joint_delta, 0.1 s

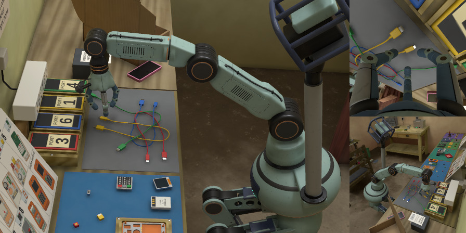R joints 4 38 38 3 97 75, 618 -31 52, -12 5 -99, 18 -98 -7, 48, tips 0 -32 147, 28 16 147, -28 16 147. Torso joints 20. Base. Camera 556 1529 1227, -9 -79 -61, -99 5 9

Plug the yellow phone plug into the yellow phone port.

R496504506501493509501t500500500i500500500m500500500 B500500500
